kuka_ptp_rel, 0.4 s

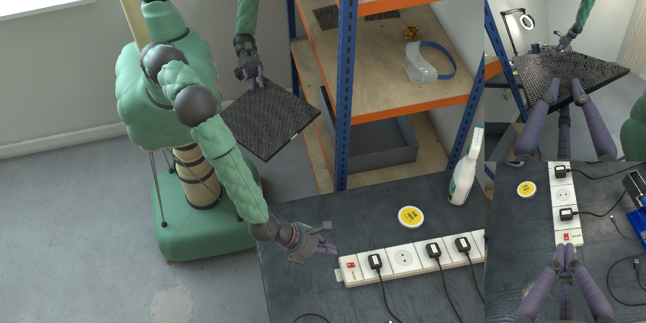R joints 70 37 15 76 73 36 20, 407 -725 142, 71 -7 -70, 27 -89 36, 2. L joints 5 46 46 104 92 71 11, 303 -131 208, 3 -100 2, -88 -1 48, 24. Torso joints 283. Camera 228 -1363 1474, -1 60 -80, 98 -15 -12

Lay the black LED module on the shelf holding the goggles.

R: PTP_REL {A1 0.01, A2 0.13, A3 -0.06, A4 -0.12, A5 -0.10, A6 0.03, A7 0.13}
R: GRIP(0.2)
L: PTP_REL {A1 13.16, A2 -9.86, A3 -0.80, A4 7.96, A5 -2.45, A6 0.57, A7 -0.72}
L: GRIP(0.0)
